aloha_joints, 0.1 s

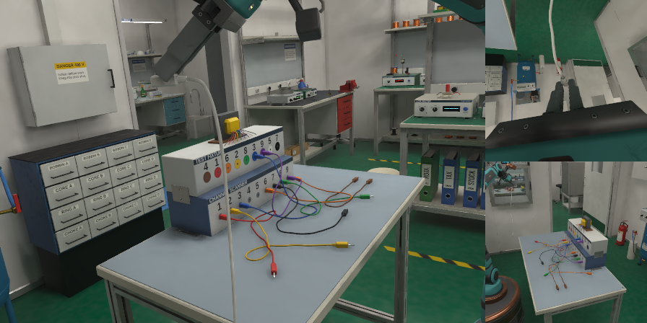R joints -74 -10 84 -29 67 39, 321 543 477, 59 45 -67, -60 80 0, 12. Camera -41 804 481, 68 -68 -26, -72 -69 -9
[-1.290, -0.167, 1.458, -0.501, 1.173, 0.672, 0.11]

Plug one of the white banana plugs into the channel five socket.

[-1.290, -0.167, 1.458, -0.501, 1.174, 0.672, 0.00]
